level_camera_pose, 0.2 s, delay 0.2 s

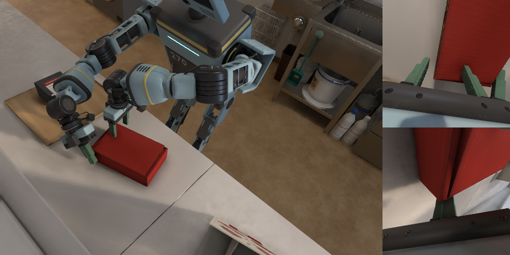R -239 845 546, 50 72 -48, 82 -57 1, 0. L -165 806 674, -2 100 -4, -43 -5 -90, 65. Base. Camera 890, 10 75 65, 99 -13 0
R440711387550572452582443501000 L459702418498600496457495410065 B500500500

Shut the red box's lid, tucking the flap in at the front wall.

L459705419499600499457499410065
